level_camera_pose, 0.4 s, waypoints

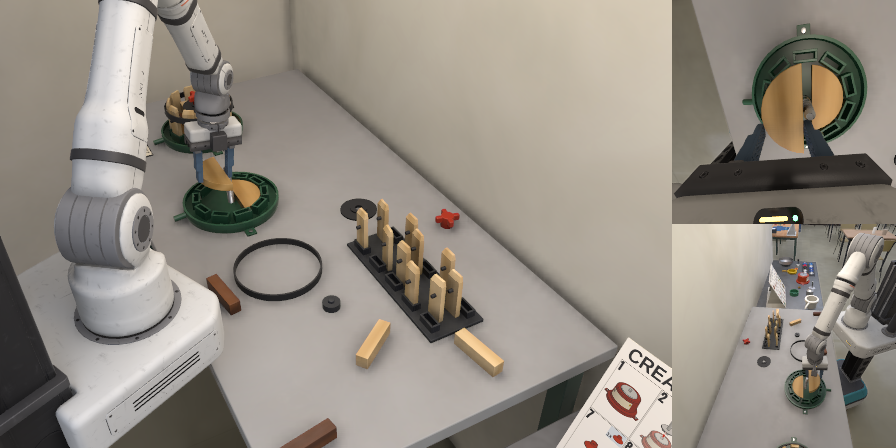R -284 787 1246, -10 99 -5, 88 11 45, 54. Base. Camera 896, -1 60 80, 100 2 0
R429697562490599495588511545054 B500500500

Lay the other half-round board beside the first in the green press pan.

R429705561490599495588511545046
